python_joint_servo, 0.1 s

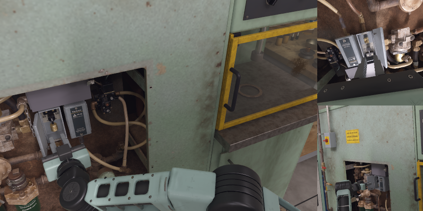R joints -55 48 -3 63 74 -52 -62, 819 413 1041, 100 8 0, -8 100 0, 20. Torso joints 484. Camera 150 410 1593, 74 -34 -58, -42 -91 0
arm.servo_j([-0.966, 0.839, -0.050, 1.108, 1.292, -0.900, -1.081])
arm.gripper.move(0.020)
torso.move(0.484)

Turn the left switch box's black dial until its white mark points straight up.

arm.servo_j([-1.023, 0.767, -0.044, 1.246, 1.280, -0.976, -1.027])
arm.gripper.move(0.060)
